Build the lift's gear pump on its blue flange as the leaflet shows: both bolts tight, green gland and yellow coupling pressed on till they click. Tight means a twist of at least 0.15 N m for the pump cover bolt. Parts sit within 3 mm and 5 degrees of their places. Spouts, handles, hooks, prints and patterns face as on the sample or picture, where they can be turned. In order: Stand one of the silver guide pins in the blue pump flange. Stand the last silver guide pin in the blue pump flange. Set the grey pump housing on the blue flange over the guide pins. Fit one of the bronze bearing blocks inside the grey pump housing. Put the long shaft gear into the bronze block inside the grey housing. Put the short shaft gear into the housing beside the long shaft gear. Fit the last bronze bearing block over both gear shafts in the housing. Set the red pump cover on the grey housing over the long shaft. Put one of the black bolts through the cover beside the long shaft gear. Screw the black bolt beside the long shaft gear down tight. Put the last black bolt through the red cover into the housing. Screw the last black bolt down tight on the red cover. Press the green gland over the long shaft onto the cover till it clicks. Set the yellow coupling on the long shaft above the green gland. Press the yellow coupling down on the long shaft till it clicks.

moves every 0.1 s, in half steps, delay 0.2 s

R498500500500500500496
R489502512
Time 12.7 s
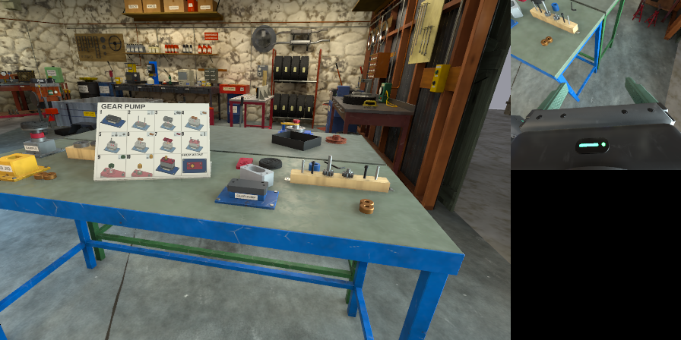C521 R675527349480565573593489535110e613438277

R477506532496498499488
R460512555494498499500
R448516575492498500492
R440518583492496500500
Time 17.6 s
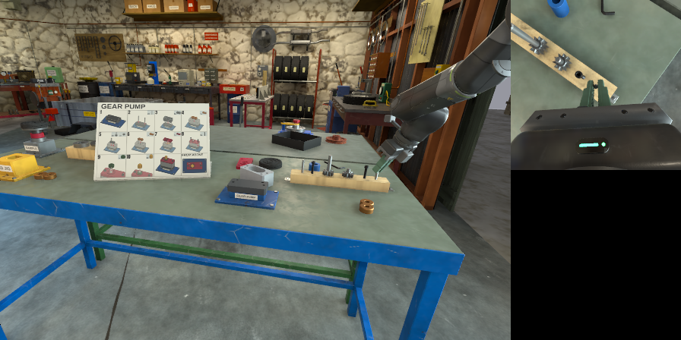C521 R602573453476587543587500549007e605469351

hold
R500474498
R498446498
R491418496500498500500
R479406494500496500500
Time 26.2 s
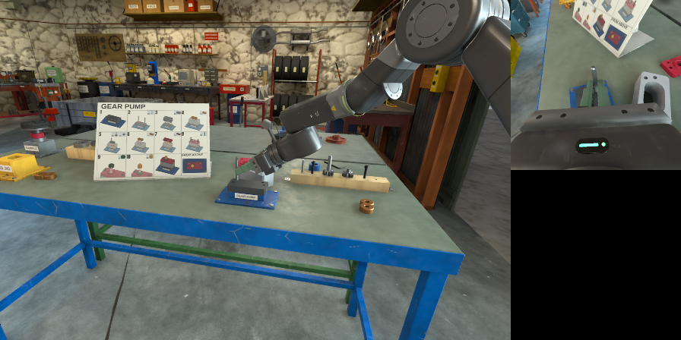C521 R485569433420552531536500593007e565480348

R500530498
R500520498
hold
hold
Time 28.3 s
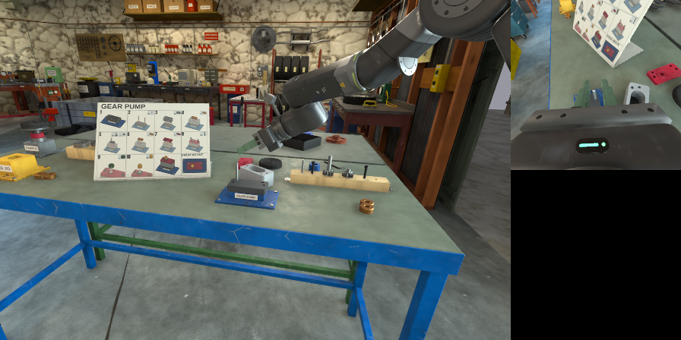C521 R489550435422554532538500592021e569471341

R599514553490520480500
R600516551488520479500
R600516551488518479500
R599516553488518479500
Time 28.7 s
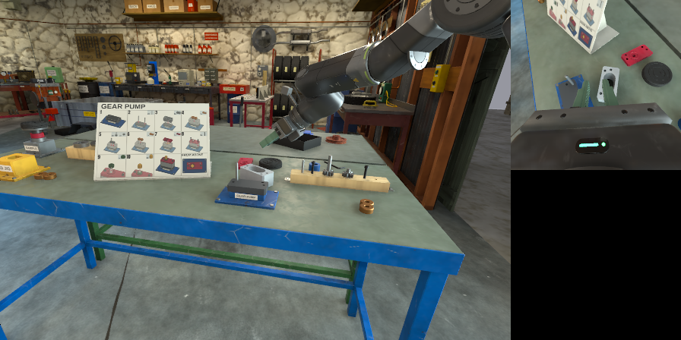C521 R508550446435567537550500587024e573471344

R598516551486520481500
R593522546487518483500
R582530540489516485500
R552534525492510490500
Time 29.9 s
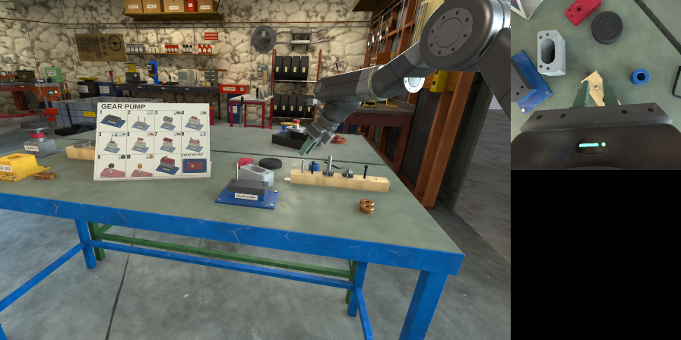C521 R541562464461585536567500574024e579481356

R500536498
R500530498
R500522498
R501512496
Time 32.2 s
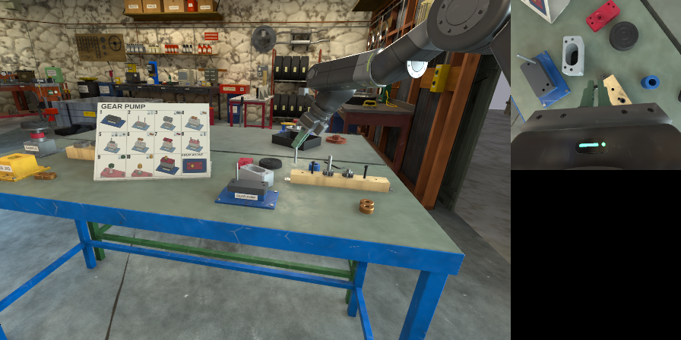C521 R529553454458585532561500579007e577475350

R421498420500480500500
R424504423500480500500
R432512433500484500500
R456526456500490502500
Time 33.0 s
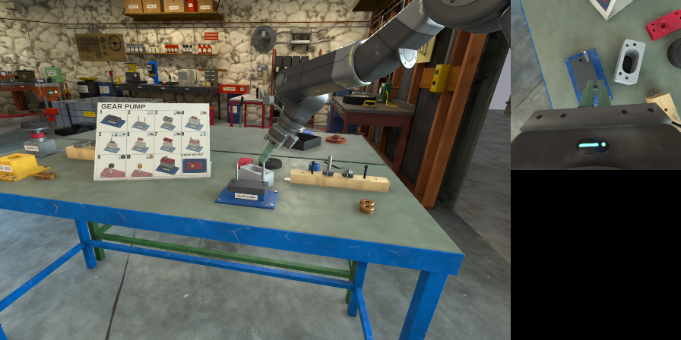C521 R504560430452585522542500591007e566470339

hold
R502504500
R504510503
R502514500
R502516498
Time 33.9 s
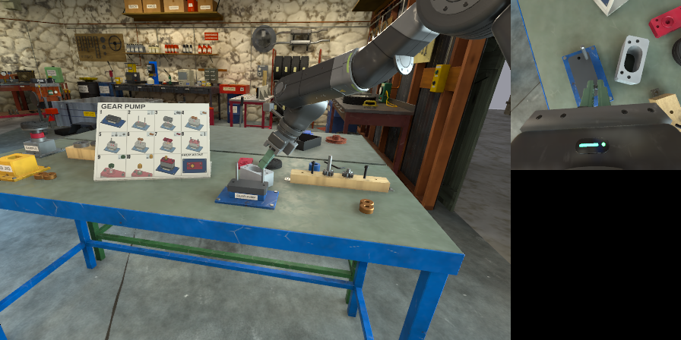C521 R504564430451585522542500591006e565472340

R500520498
hold
hold
R500510500
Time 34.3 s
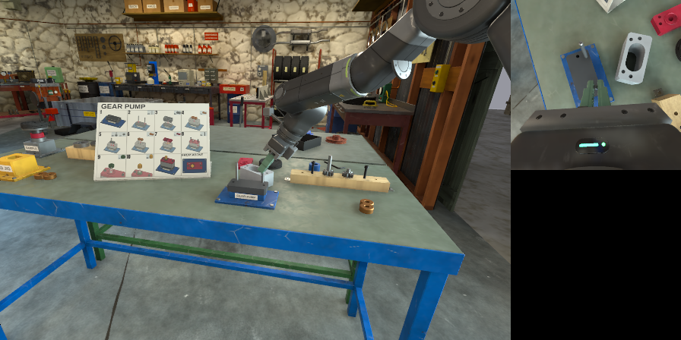C521 R504566430451584523542500591007e565473341

R500500500498500498515
hold
R502498498
hold
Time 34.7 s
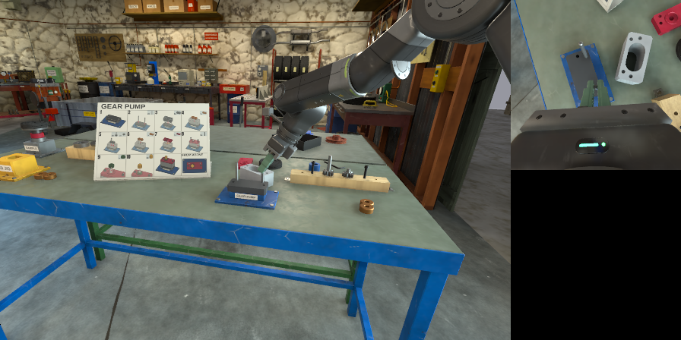C521 R503566430452585522542500591006e565473341

hold
hold
hold
R500472498
R503446496500500500503
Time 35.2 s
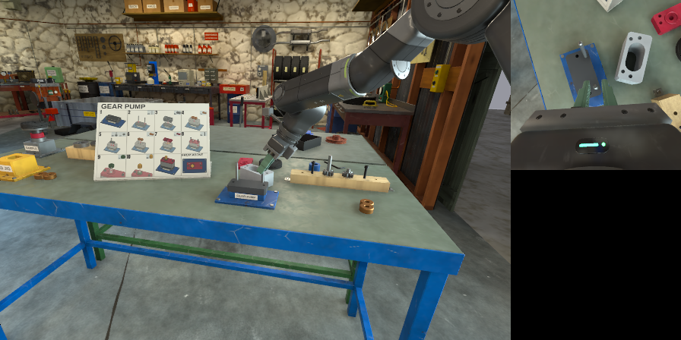C521 R504566430452585522542500591022e565473341

R518422493500502500500
R537418489498502498507
R569442482497504493500
R597480475496508491511
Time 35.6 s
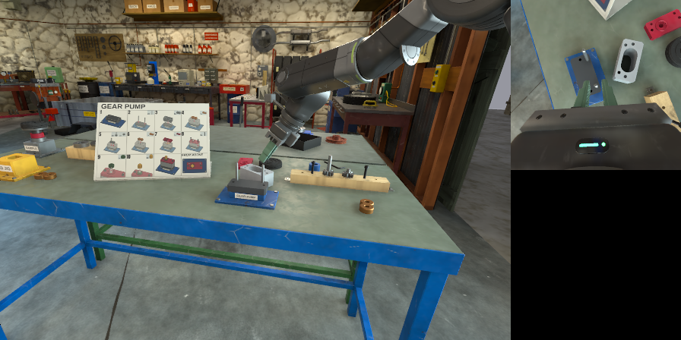C521 R506555430452585523543500590022e567469338

R612502472496508491500
R612508470496508491505
R612510470494508489500
R612508470494508489504
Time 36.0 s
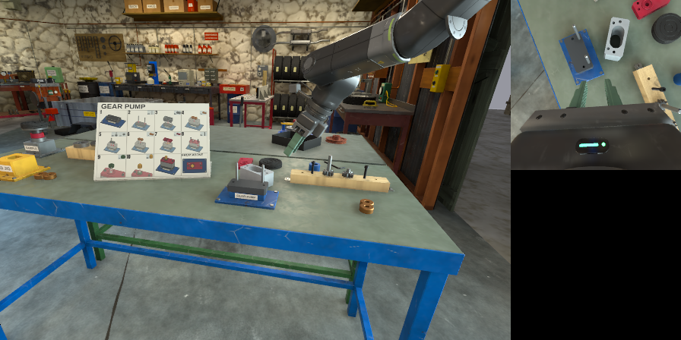C521 R526551425459588522547500588038e576460332

R612508470494508491500
R612510470494508491505
R612510470494508491500
R612508470494508491505
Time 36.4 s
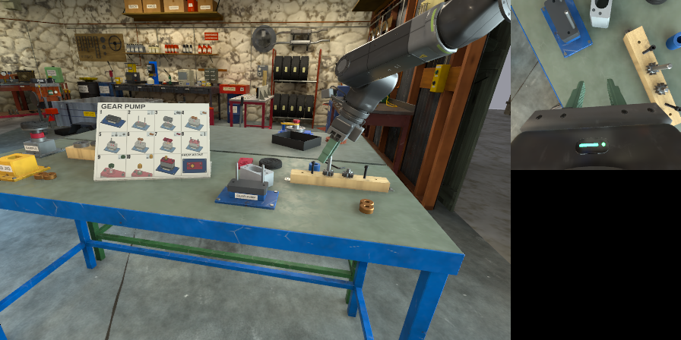C521 R550553419466592521553500585047e586454327

R612508470494508489500
R612508470494508489504
R612510470492508490500
R612510470492508490505
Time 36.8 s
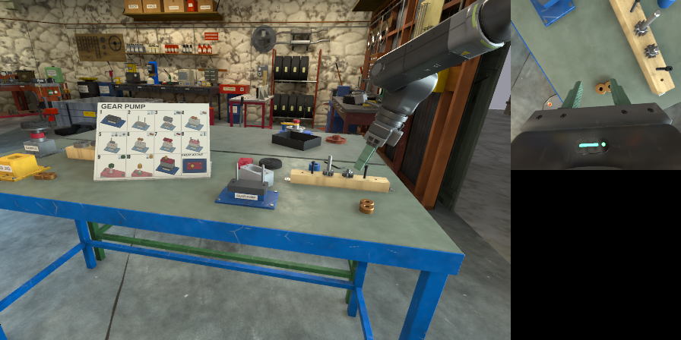C521 R574555413474595518558500582056e594451324

R612510470494510491500
R610508470494510491505
R610508470492508490500
R610508472492508490504
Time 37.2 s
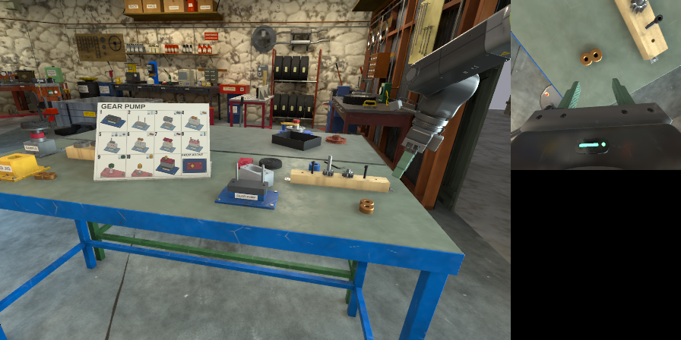C521 R598557407481597515563500578066e602449321

R612508470494508491500
R612508470494508491505
R610508470491508492500
R610510470491508492504
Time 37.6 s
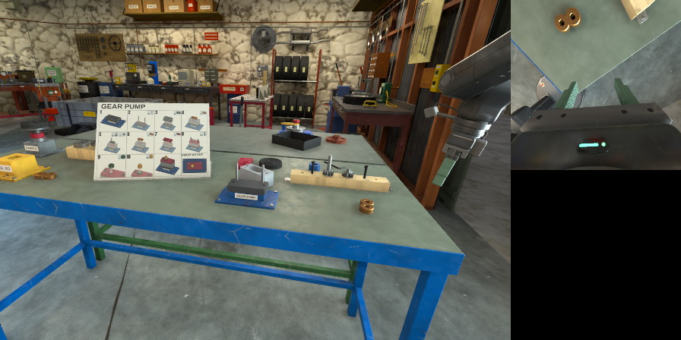C521 R622559401488599511567500574075e609448321

R610510470492508490500
R610508470492508490505
R606508471493508492500
R598508473493508492500
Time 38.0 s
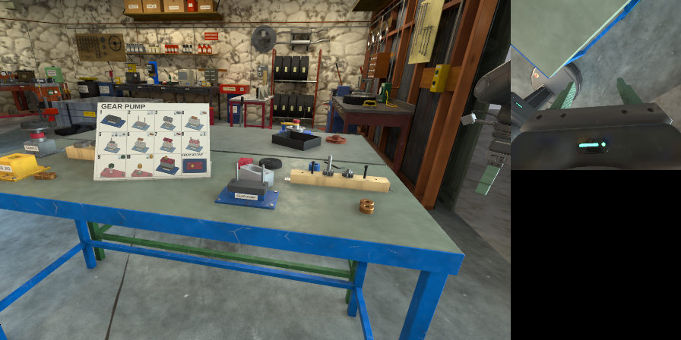C521 R646562395495600505572500570084e617449322

R576504477493506492500
R552502484495504495500
R526500491
hold
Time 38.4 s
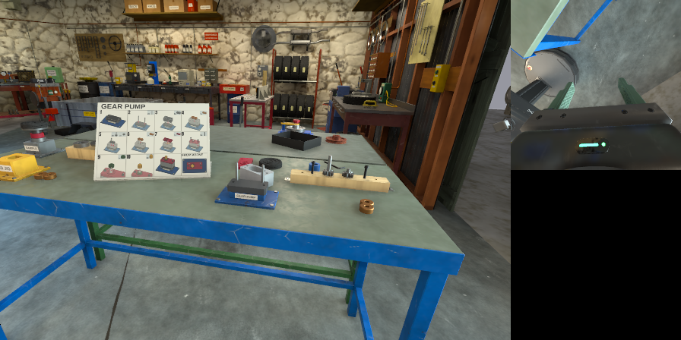C521 R665563390499600500575500566084e625451325

hold
hold
hold
hold
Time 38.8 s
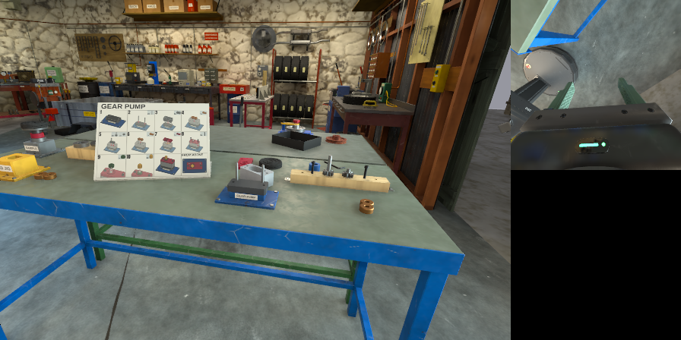C521 R667563390500600500575500566084e627452325

R496500499
hold
hold
hold
B500501500
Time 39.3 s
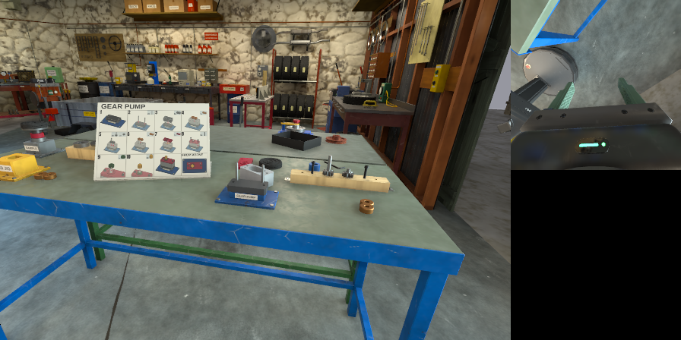C521 R666563390500600500575500566084e627452325

B501506500
B502513501
B503520502
B504526503
B506532503
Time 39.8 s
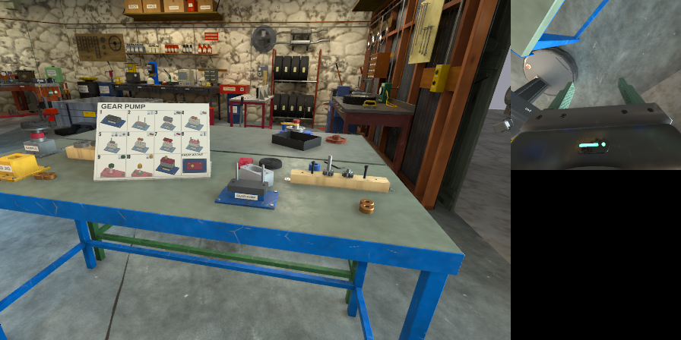C521 R663564391500600500575500566084e624452326

B507538503
B507544503
B508549504
B509554505
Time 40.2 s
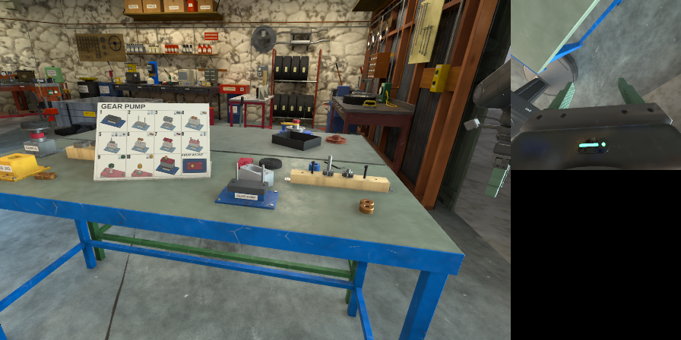C521 R649564398500600500575500567084e612452332

B509558505
B509562505
B510566506
B511569506
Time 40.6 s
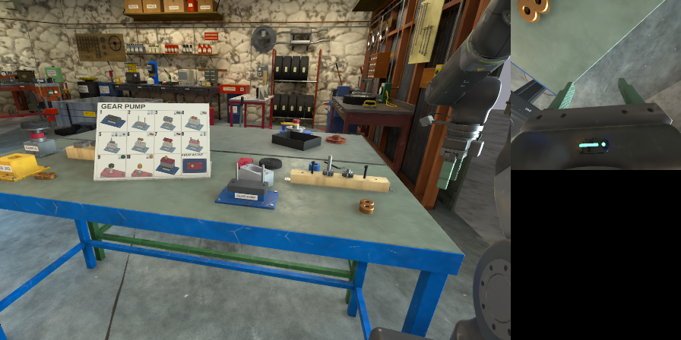C521 R625564409500600500574500568084e590452341

B512570506
B512571506
B512573507
B511574506
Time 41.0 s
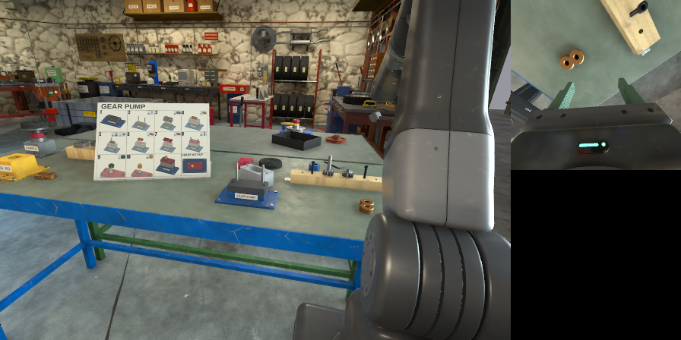C521 R595563421500600500573500569084e561452353

B511573506
B512572506
B512570507
B511568506
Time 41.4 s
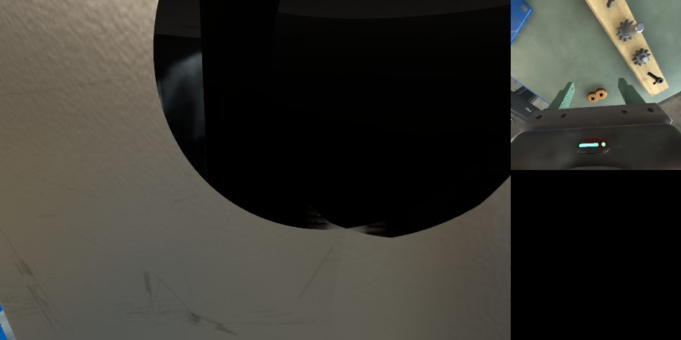C521 R562563434500600500571500570084e531452365

B510565506
B510562505
B509559505
B509554504
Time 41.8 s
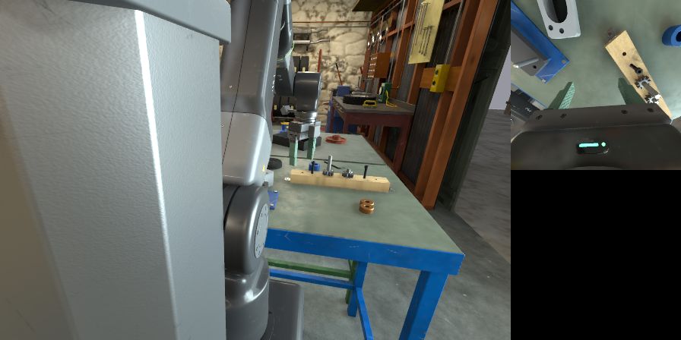C521 R533563445500600500570500572084e502452376

B508549504
B507544504
B506538504
B505532503
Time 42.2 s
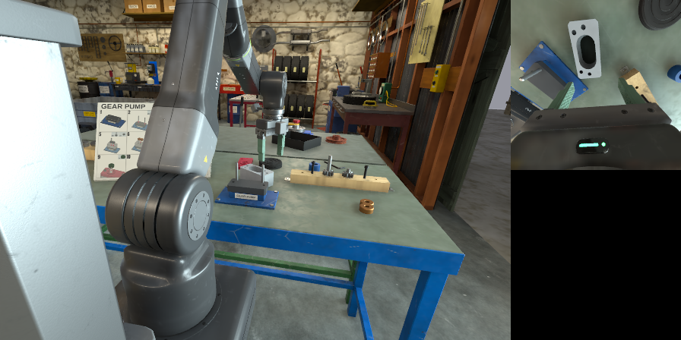C521 R509563454500600500569500572084e478452384

B504526502
B503520501
B503513501
B502506501
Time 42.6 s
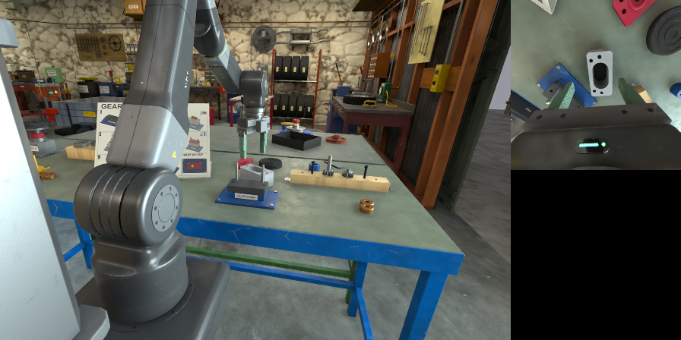C521 R496563458500600500568500573084e464452389

hold
hold
hold
hold
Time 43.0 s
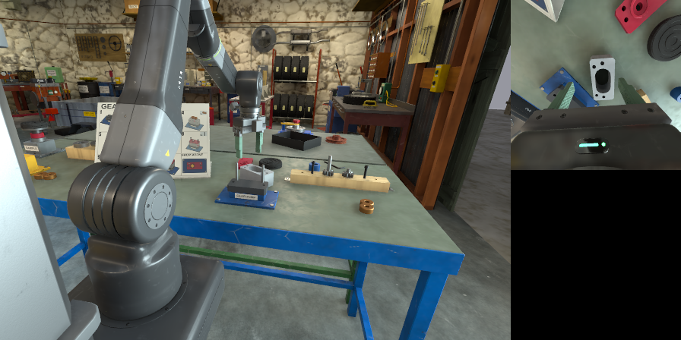C521 R493563459500600500568500573084e460452391

R518512497500502500500
R535526494500504500500
R535536494500504500500
R522534497
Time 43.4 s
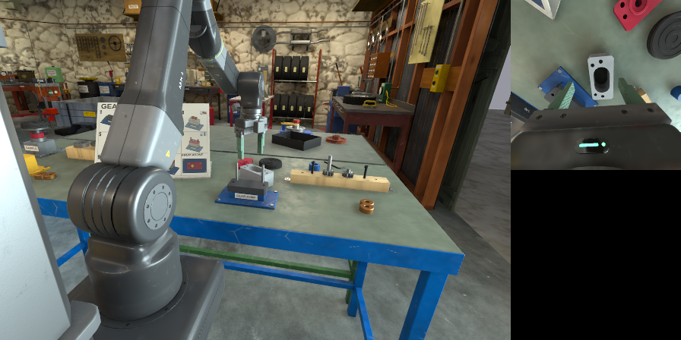C521 R496565459500600500569500572084e461452391

R509520497
hold
hold
R498514499
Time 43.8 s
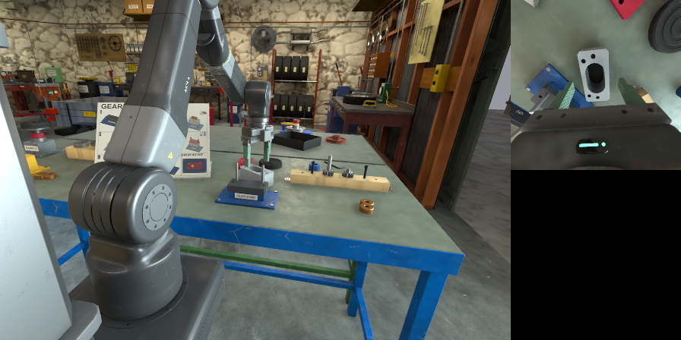C521 R500571459500600500570501572084e465455395

R498530499
R499540497
R499542497500498500500
R499538497
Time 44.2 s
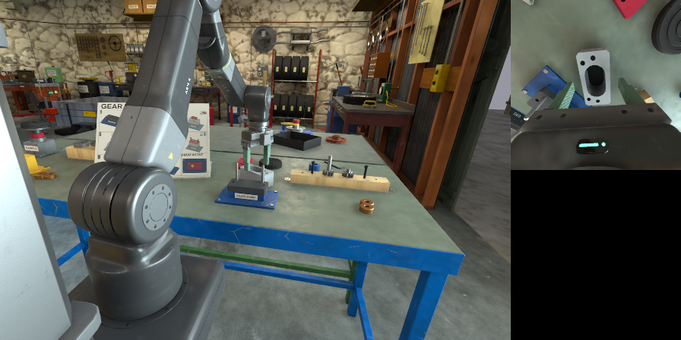C521 R500575459500600500570500572084e465456397

R499530497
R499514497
hold
R498498499
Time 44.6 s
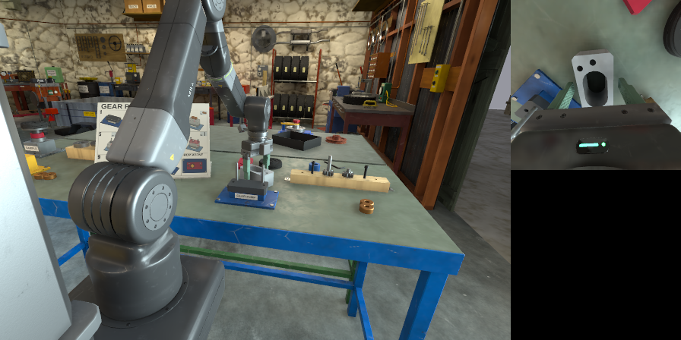C521 R500583459500600499569501572084e466460401

R498500499500500500462
hold
hold
hold
hold
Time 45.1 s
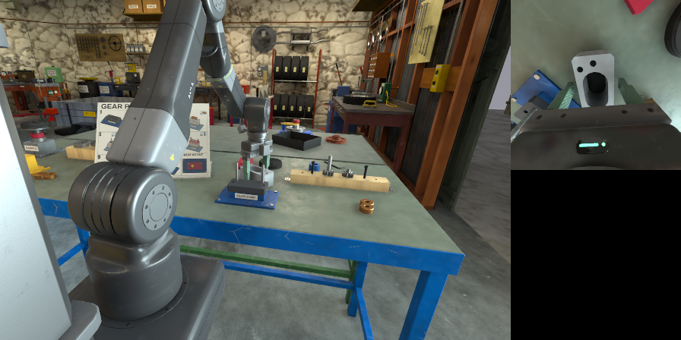C521 R500583459500600499569501572084e466460401

hold
hold
hold
R501474498
R501448498502496501500
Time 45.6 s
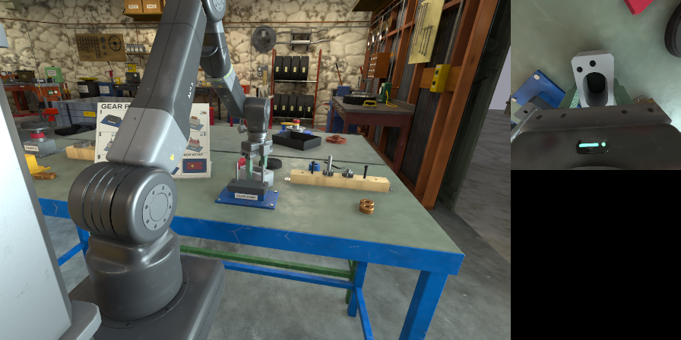C521 R500583459500600499569501572058e466460401

R497418495502486501500
R497402491500476500500
R497410484501456498500
R496432480501440498500
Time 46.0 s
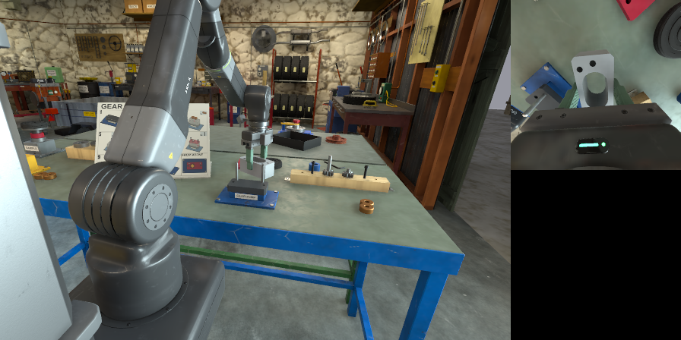C521 R500571458499600500564501577058e465456396

R495460477500432500500
R496478480500432500500
R497488478500432500500
R495490477500432500500
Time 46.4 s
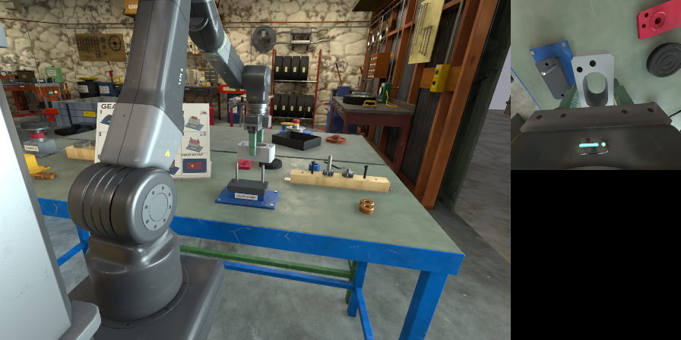C521 R499559454500600500525500597058e462450386

R495490477500432500500
R497488478500432500500
R497488478500430500500
R495488477500430500500
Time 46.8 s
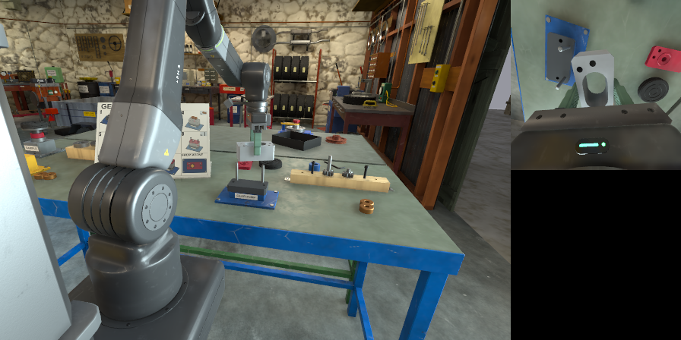C521 R498558450500600500475500597058e461448382

R495488477500432500500
R495488477500432500500
R495488477500432500500
R495488477500432500500
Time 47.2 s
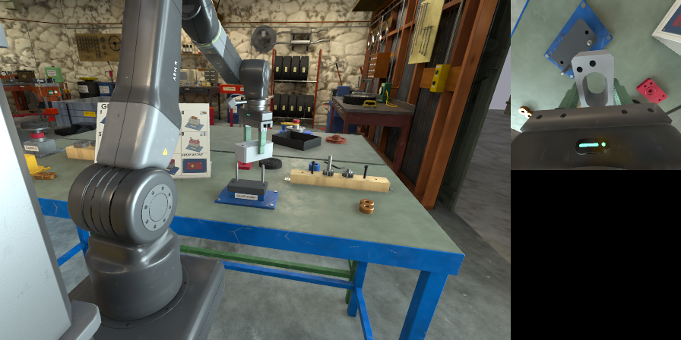C521 R497556445500600500431500572058e460446378

R495490477500430500500
R497488478500430500500
R497488478501432498500
R495488477501432498500
